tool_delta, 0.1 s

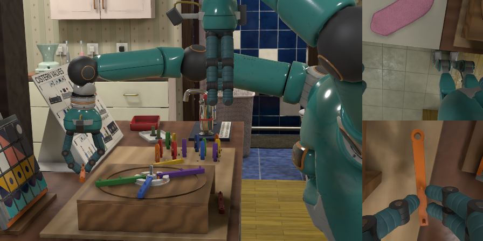R -247 396 1361, -5 100 0, -99 -5 -12, 6, tips 0 -12 145, 12 11 146, -12 11 146. L 60 142 925, 0 100 0, 5 0 100, 126, tips 0 75 145, 12 -74 147, -12 -74 147. Base. Camera 466, 0 20 98, 100 2 0

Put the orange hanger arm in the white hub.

R501499487500500491494t500512495i500491497m500491497 L500500500
